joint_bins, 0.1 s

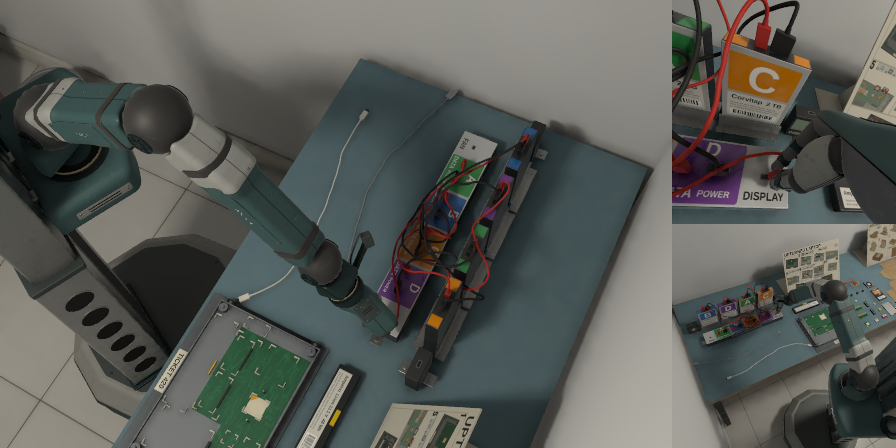R joints 63 52 92 5 31, 368 -545 60, 26 18 -95, 3 -98 -17, 0, tips 9 35 126, 17 50 125, 6 45 63. Torso joints 681. Base. Camera 95 -951 1431, 20 40 -89, 82 -57 -7

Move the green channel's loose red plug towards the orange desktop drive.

128 128 128 128 128 0 128 128 128 128 128 128 128 128 128 128 128 128 128
